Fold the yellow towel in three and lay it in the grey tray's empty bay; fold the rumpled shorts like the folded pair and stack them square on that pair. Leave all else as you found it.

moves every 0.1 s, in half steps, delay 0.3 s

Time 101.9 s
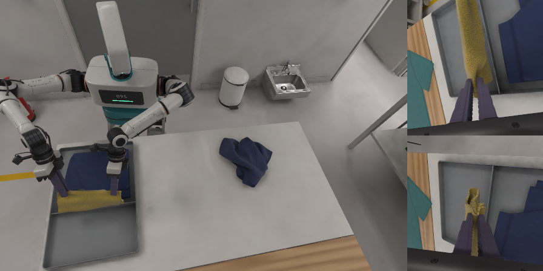C556 R387760332523588458489546588010e323706417 L433760337488587453489546588010e495691419

R505504444490494500500 L507504448492494501500
R506504442490496500500 L507504448492496501500
R507506438490498500500 L506506446490498500500
R508512433490500500500 L506512442490500497500
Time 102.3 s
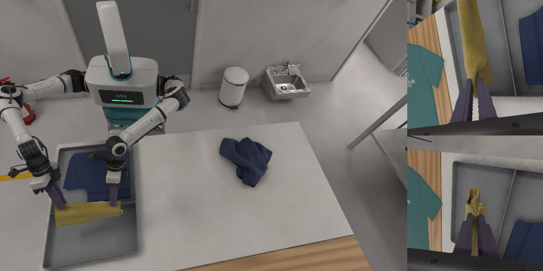C556 R388760321525585454486550585010e327709413 L435760327490585448486550585010e492693416

R509518432490500497500 L508518440490500497495
R508522433490500497500 L508524440490500500500
R508526436488500499500 L505526444490500500500
R507530445490500500500 L505530451491500498500
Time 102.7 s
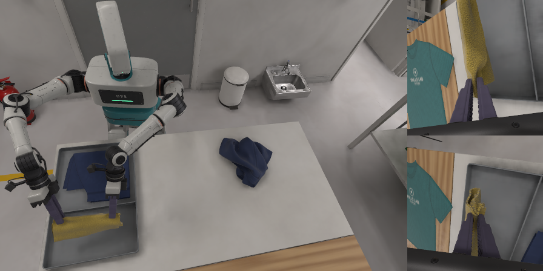C556 R390763306527582449484556582010e337715405 L436763313491581442485556581009e488701411

R507532455491500498500 L505532461490498497500e489538484
R505536471491500498500 L502536474491498498500
R502542484 L501542486
R499550494 L501548496
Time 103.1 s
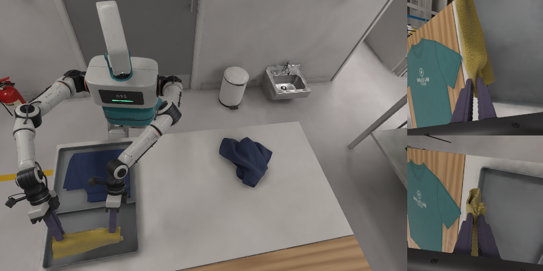C556 R392769293528578445485561578009e347723400 L438769302492578438485561578009e484710406

R499556502504500501500 L500556503504500501500
R495558519513500503500 L497556518513500503500
R493552535519500505500 L493554535519500505500
R489546544521500506500 L490548546521500506500
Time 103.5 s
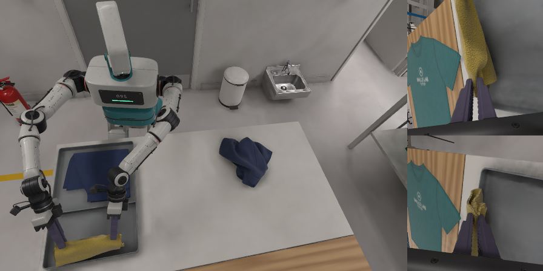C556 R393779290528577443485563577009e347728399 L438779299493576436485563577009e484716404

R489542547522500504500 L491542548522500504500
R490538546520500503500 L492536547520500503500
R491530541518500503500e493494502 L493530542518500503500
R494520531512500504500 L494520531513500503500
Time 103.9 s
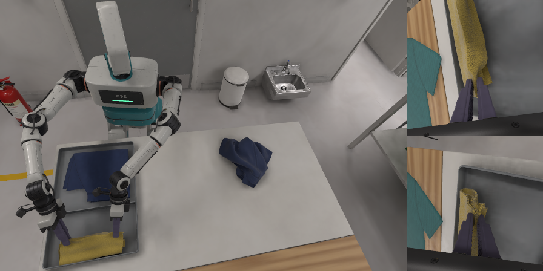C556 R391790298526585453484551584009e346730399 L436790307490584447483551584009e485719403

R495510519508500503500 L497512518509500502500
R497508510 L498508509
hold
hold
